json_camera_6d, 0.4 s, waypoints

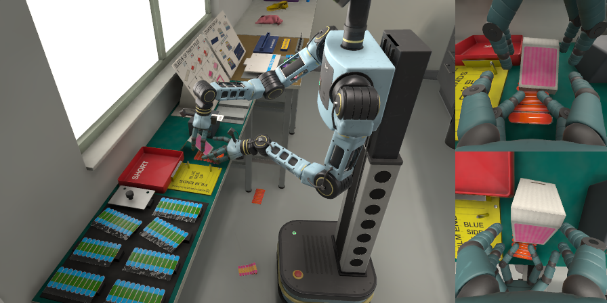R -105 -44 1400, -10 78 62, 18 -60 78, 87, tips 19 -52 131, 19 51 131, -19 55 131, -19 -54 131. L -62 -1 1399, -90 10 42, 29 -58 76, 112, tips 19 66 131, 19 -66 131, -19 -18 131, -19 18 132. Base. Camera 1675, -3 -80 -60
{"right": {"position": [-0.105, -0.044, 1.400], "rotation": [-0.979, -0.192, 0.075, 0.178, -0.601, 0.779], "gripper": 0.087, "thumb": [0.019, -0.052, 0.131], "index": [0.019, 0.051, 0.131], "middle": [-0.019, 0.055, 0.131], "ring": [-0.019, -0.054, 0.131]}, "left": {"position": [-0.062, -0.001, 1.399], "rotation": [-0.324, -0.805, -0.497, 0.287, -0.584, 0.759], "gripper": 0.112, "thumb": [0.019, 0.066, 0.131], "index": [0.019, -0.066, 0.131], "middle": [-0.019, -0.018, 0.131], "ring": [-0.019, 0.018, 0.132]}, "base": [0.000, 0.000, 0.000]}

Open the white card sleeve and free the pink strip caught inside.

{"right": {"position": [-0.106, -0.045, 1.399], "rotation": [-0.979, -0.192, 0.075, 0.178, -0.601, 0.779], "gripper": 0.087, "thumb": [0.019, -0.052, 0.131], "index": [0.019, 0.052, 0.131], "middle": [-0.019, 0.055, 0.131], "ring": [-0.019, -0.054, 0.131]}, "left": {"position": [-0.063, 0.006, 1.405], "rotation": [-0.326, -0.805, -0.497, 0.289, -0.585, 0.758], "gripper": 0.112, "thumb": [0.019, 0.066, 0.132], "index": [0.019, -0.065, 0.132], "middle": [-0.019, -0.018, 0.131], "ring": [-0.019, 0.019, 0.131]}, "base": [0.000, 0.000, 0.000]}
